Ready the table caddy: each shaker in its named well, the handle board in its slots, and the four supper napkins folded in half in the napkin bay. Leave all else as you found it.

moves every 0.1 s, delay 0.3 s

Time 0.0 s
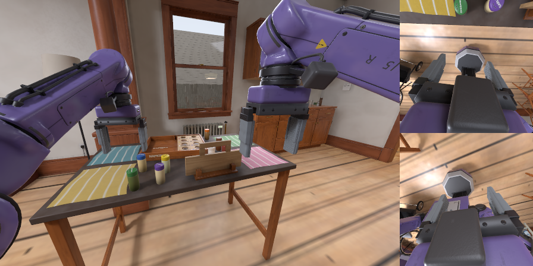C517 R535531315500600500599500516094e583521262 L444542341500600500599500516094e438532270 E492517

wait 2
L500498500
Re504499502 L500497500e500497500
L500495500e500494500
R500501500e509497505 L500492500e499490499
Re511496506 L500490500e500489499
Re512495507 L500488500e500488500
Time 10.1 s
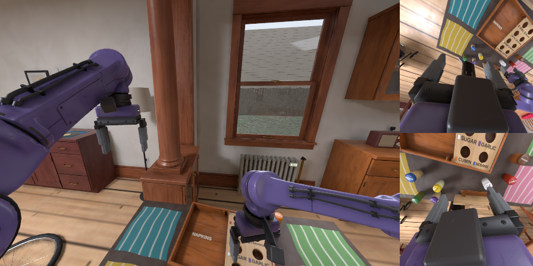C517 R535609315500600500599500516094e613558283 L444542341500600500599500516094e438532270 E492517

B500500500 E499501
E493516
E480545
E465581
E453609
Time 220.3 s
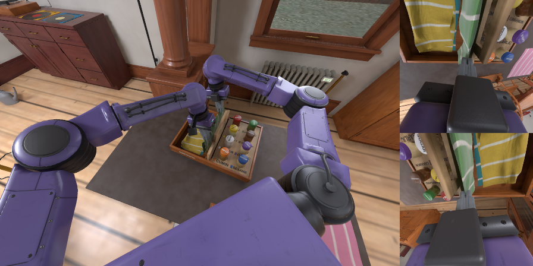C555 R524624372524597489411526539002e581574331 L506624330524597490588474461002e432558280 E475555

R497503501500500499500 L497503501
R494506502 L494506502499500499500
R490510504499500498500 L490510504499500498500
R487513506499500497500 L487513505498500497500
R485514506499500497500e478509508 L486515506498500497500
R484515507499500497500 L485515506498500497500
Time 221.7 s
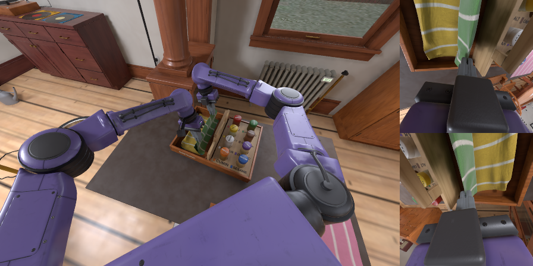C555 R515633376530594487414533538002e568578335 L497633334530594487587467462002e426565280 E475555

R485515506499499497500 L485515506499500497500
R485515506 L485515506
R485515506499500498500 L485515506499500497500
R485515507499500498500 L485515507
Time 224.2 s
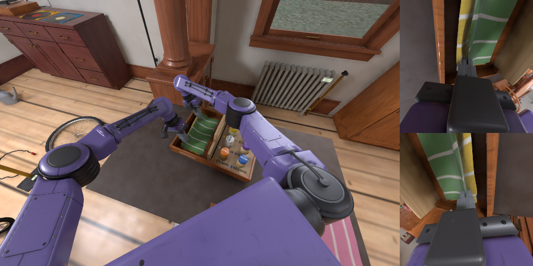C555 R498649383539590483417543536002e533586332 L480649342539591483583458464002e422579279 E475555

hold
hold
hold
hold
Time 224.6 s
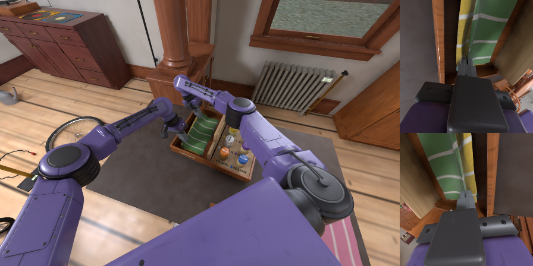C555 R498649383539590483417543536002e533586332 L480649342539591483583458464010e422579279 E475555

hold
R499499500
R498497500501500501500 L499497500501499500500
R497493501501500503500 L498494501502499501500
R495489502502500504500 L495490502502499502500
R493485503502500505500 L494486503502500504500
R491482503502500505500 L491482504502500505500
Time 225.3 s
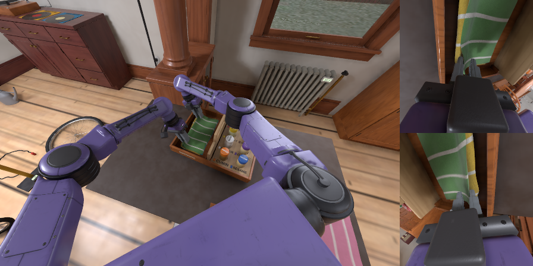C555 R498649383539590483417543536017e533586332 L480649342539591483583458464017e422579279 E475555

R490479504503500506500 L489478505503500506500e496485499
R489476505503500506500 L488476505503500507500e496485499
R488474505503500507500 L487474505503500507500e496482498
R488475505503500507500 L488475505503500507500e498482499
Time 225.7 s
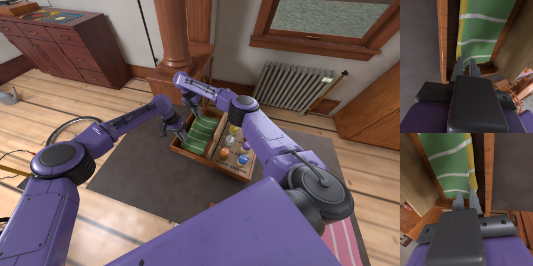C555 R496645384535592485415538537017e535584333 L479646343536592485585461464017e420576279 E475555

R489477505503500506500 L489477504503500506500
R492484504 L493484503
R496491502501500503500 L496491502501500503500
hold
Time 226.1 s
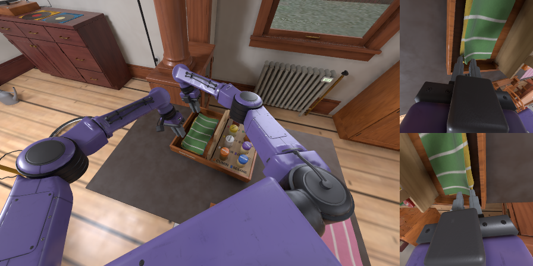C555 R493638386529595487413531538017e537581334 L475638344529595488587468463017e419570278 E475555

hold
R500499500
hold
R500499499500500500535 L499499499500500500535
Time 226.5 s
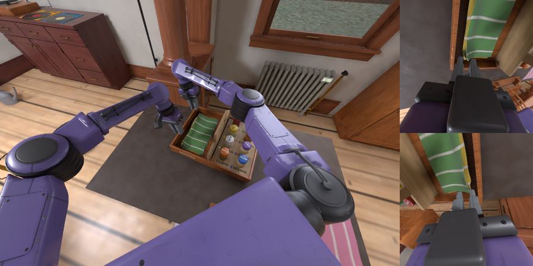C555 R491634387525596489412527538017e538579334 L473634345526596489588472462017e419567278 E475555

R501495498501501500500 L500495499500502501500
R504490497501502501500 L500490499501504502500
R506484495502504503500e521497504 L501484498502505504500
R509480493502506504500 L501479497503506505500
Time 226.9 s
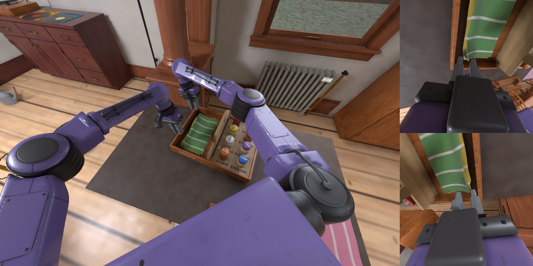C555 R491634386524596489412527538051e538579334 L473634345525596489588473462043e419567278 E475555

R510476491503507506500 L501475496503507506500
R512473490503508506500 L501473496503508507500
R513469489504508507500 L501470496504508507500
R514467489504509508500 L501468497504509508500e505481497
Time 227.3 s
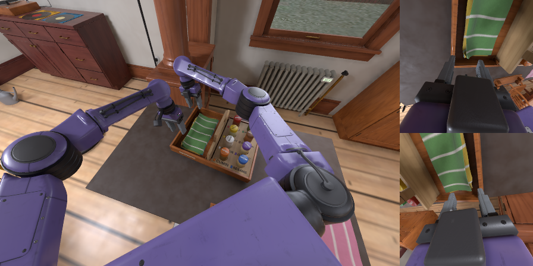C555 R493630385522597490413524542052e546578336 L473630344521597490587477457052e420563278 E475555

R514467489504509508500 L501468496505509507500
R513468489504509507500 L501468496505509507500
R511471489504508506500 L501470497505508506500
R510473490504507506500 L500473497504507506500
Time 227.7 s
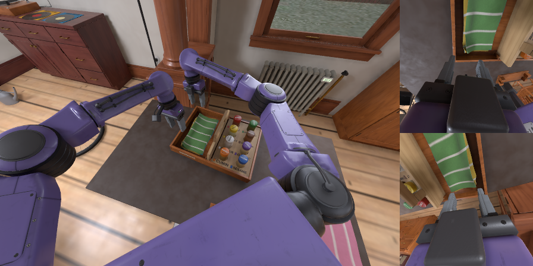C555 R497621382513599493415515551052e558574336 L473621343513599492585485449052e421557277 E475555

R509476491503507505500e525494494 L500475498503507506500
R509477492503506505500 L501477498503506505500
R508480493503506504500 L502480498503506504500
R507483493503505504500 L501483498503505504500
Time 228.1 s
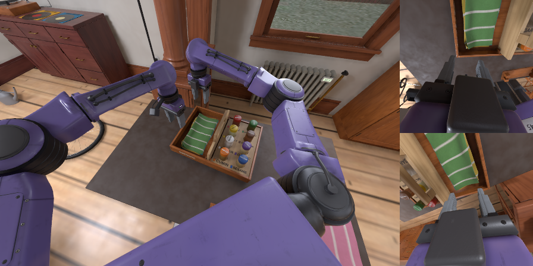C555 R500613379507600496418508557052e565570335 L474613343507600496581492442052e422552276 E475555

R504488495 L501488498
L500493499
R501497499
hold
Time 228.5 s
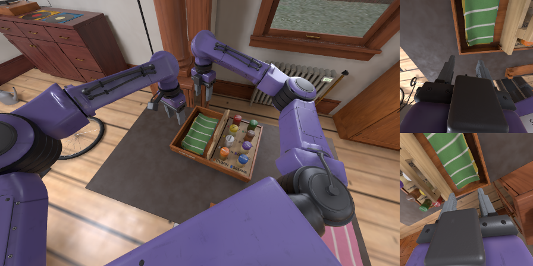C555 R502605377501600500422501563052e572568334 L474605342501600499577499437052e423547275 E475555

hold
hold
hold
B500500496
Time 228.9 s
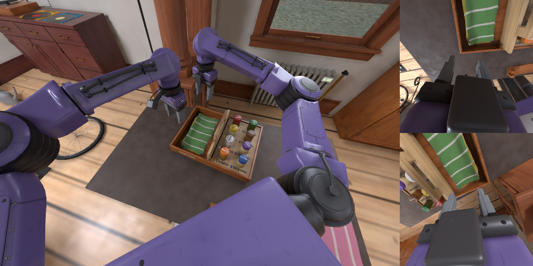C555 R503604377500600500423500564052e572568333 L474604342500600500577500436052e424547275 E475555

B500500488
B500500478
R502500500 B500500468
L502500500 B500500460
B500500451
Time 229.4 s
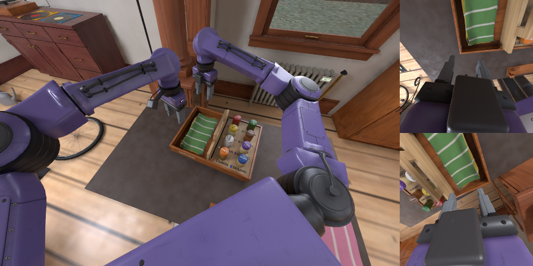C555 R503604377500600500423500564052e574568333 L474604342500600500577500436052e425547276 E475555

B500500444
R501500499 L501500500 B500500436
B500500430
B500500424
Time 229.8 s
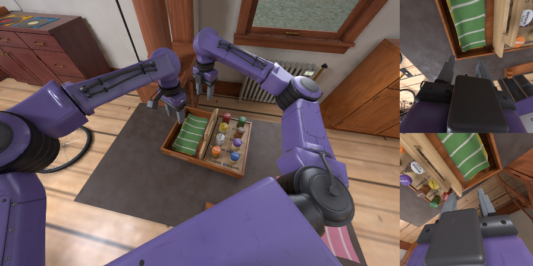C555 R503604377500600500423500564052e575568332 L474604342500600500577500436052e425547277 E475555

R502499500 B500500420
B500500415
L501499500 B500500412
B500500410
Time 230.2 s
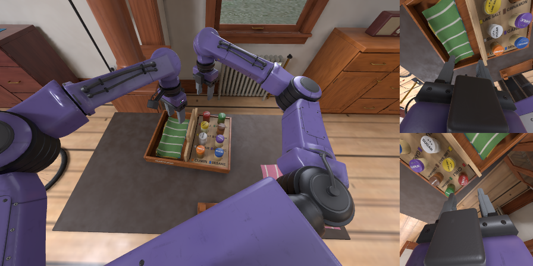C555 R503604376500600500423500564052e576568331 L474604342500600500577500436052e426547277 E475555

B500500410
B500500409
R500500499 B500500410
B500500412
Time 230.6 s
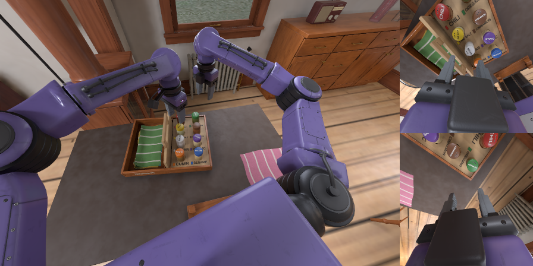C555 R504604377500600500423500564052e573568333 L475604342500600500577500436052e424547275 E475555

B500500415
B500500419
L499500499 B500500424
B500500430
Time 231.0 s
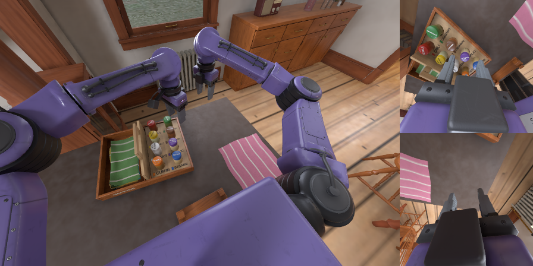C555 R504604377500600500423500564052e573568333 L475604342500600500577500436052e424547275 E475555

B500500437
B500500444
R498500500 B500500452
B500500459
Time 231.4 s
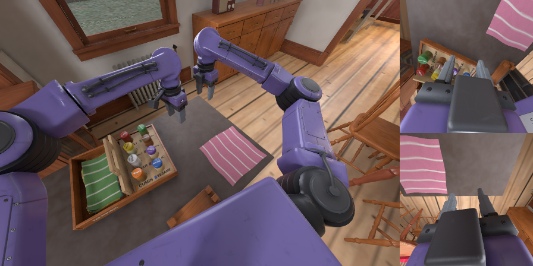C555 R504604376500600500423500564052e575568332 L474604342500600500577500436052e425547277 E475555

L499500499 B500500469
B500500478
R498499499 L498500499 B500500488
R497499499
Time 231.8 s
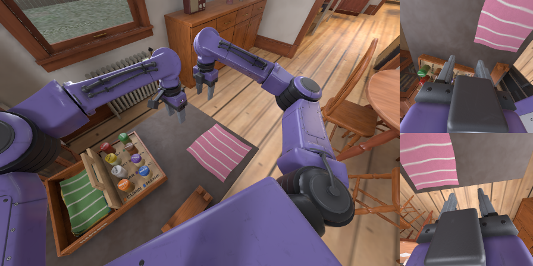C555 R503604377500600500423500564052e573568333 L474604342500600500577500436052e424547275 E475555

hold
hold
R500500500
hold
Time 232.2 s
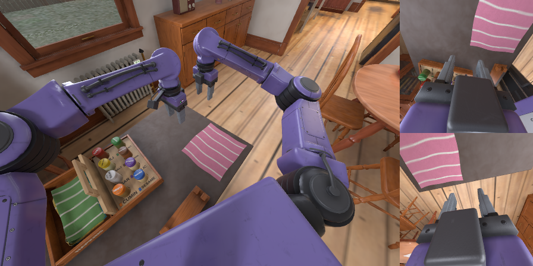C555 R503604377500600500423500564052e573568333 L474604342500600500577500436052e424547275 E475555

hold
R505504496 L504504496
R510509491 L509508491
R517515486 L517514485
R523520481 L523519481
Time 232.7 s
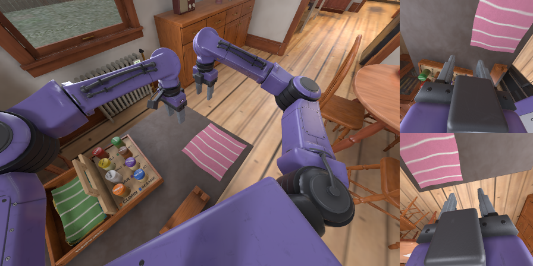C555 R503604376500600500423500564052e573568333 L474604342500600500577500436052e424547275 E475555

R529525476 L530525476
R534529471 L534530472e506505503
R539534468 L538534468e509507505
R541537465 L541536465e512508506
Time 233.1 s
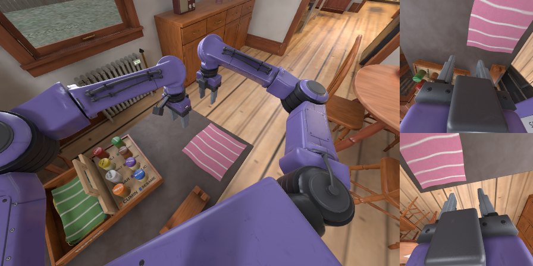C555 R508609373500600500423500564052e578569332 L479608338500600500577500436052e424546275 E475555

R541541466 L541540465e515510507
R539545467 L539545467e517514508
R533549472 L533550472
R527553477 L526553477
